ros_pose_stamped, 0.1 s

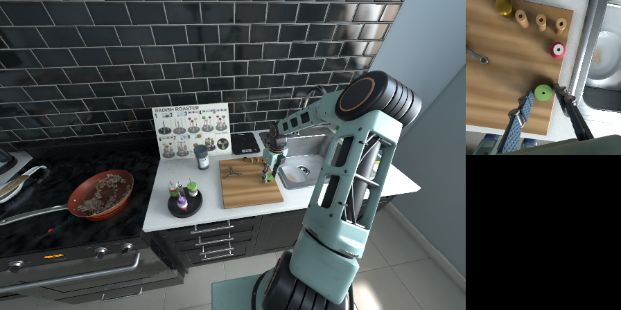R 514 -141 36, 0 0 -100, 41 -91 0, 52. Base. Camera 3 123 670, 74 -11 -67, -14 -99 0
pose: {position: {x: 0.5141, y: -0.1407, z: 0.0356}, orientation: {x: 0.977, y: 0.212, z: 0.001, w: 0.000}}
gripper: {position: 0.0518}
base: {forward: 0.0000, left: 0.0000, turn_left: 0.000}

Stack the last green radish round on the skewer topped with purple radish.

pose: {position: {x: 0.5142, y: -0.1409, z: 0.0357}, orientation: {x: 0.977, y: 0.212, z: 0.001, w: 0.001}}
gripper: {position: 0.0357}
base: {forward: -0.0001, left: -0.0001, turn_left: 0.000}
